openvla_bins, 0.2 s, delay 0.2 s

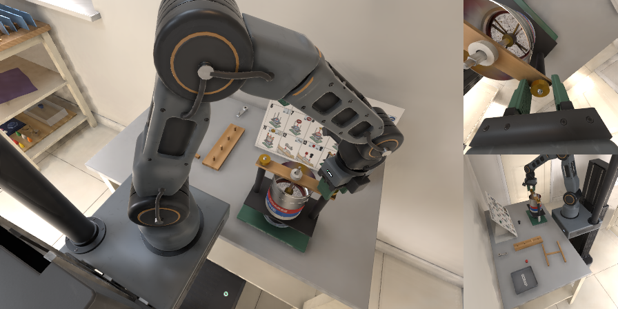R 242 80 572, -5 62 78, 93 -26 27, 38. Base. Camera 741, 5 -62 -78

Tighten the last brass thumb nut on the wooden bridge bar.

128 128 128 128 123 122 103 128 128 128
